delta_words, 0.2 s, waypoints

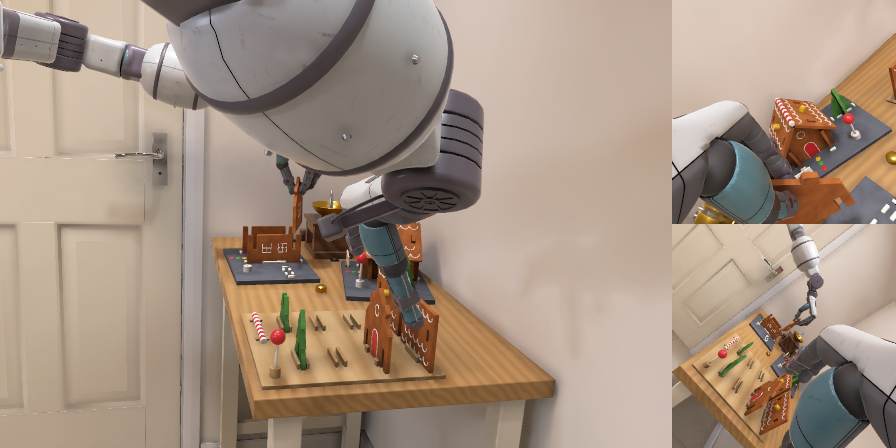R 71 221 716, 22 88 42, -37 -32 87, 119, tips 21 -14 152, 30 130 154, 6 130 155. L -75 268 1564, 8 100 -2, -100 8 4, 3, tips 21 -44 153, 29 -67 155, 6 -69 154. Base. Camera 480, 1 22 97, 100 -6 0

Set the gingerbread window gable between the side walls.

R right 0t500500500i500500500m500500500 L left 11 down 6 away 31 tipaway 1 ccw 11 close 3t501490497i500507498m500503499 B500500500
